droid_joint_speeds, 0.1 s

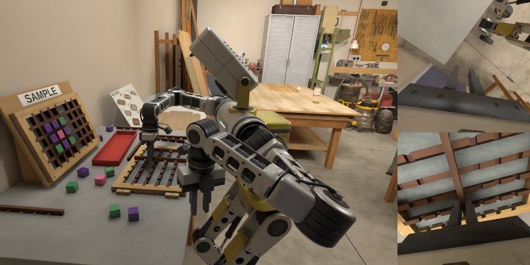R joints 92 49 -91 118 92 -84 -98, 389 -148 49, 3 10 -99, 23 97 11, 11. L joints 138 94 -113 138 -72 108 -29, 250 330 131, 0 -1 -100, -98 -22 0, 23. Torso joints 355. Base. Camera 349 851 536, -16 -92 -35, -99 16 3

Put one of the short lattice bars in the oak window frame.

[-0.03, 0.01, -0.02, 0.01, -0.04, 0.03, 0.00, 1.00, 0.00, 0.00, 0.00, 0.00, 0.00, 0.00, 0.00, 0.79, 0.000, 0.000, 0.000, 0.00]
